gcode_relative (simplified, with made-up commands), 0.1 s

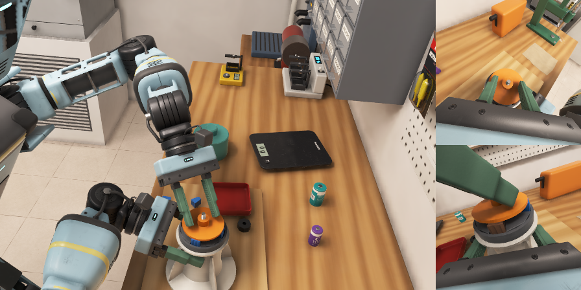R 596 75 101, 96 3 -26, 3 -100 -1, 79. L 591 78 179, 47 -54 -69, -75 -66 0, 44. Base. Camera 703 -403 729, -15 78 -61, 97 23 5

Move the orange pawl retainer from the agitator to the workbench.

T1 G91 G1 X0.0 Y0.0 Z0.0 A0.0 B0.0 C0.0 S70.3
T2 G91 G1 X0.0 Y0.4 Z-0.1 A0.0 B0.0 C0.0 S3.6
